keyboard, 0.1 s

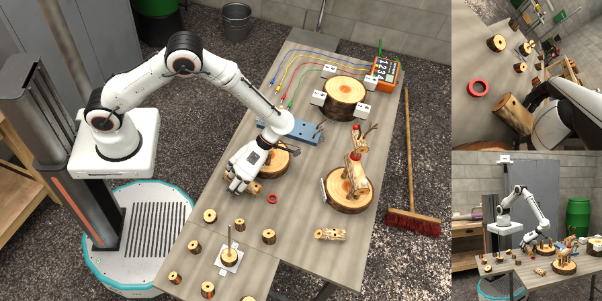R 58 1160 718, -25 95 17, -57 -1 -82, 67, tips 21 23 177, 33 111 178, 9 110 178, -14 57 94, -31 55 84. Base. Camera 2026, 0 80 60, 100 0 0

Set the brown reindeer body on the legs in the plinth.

> x6 thumb 0 3 0 index 0 -3 0 middle 0 -3 0
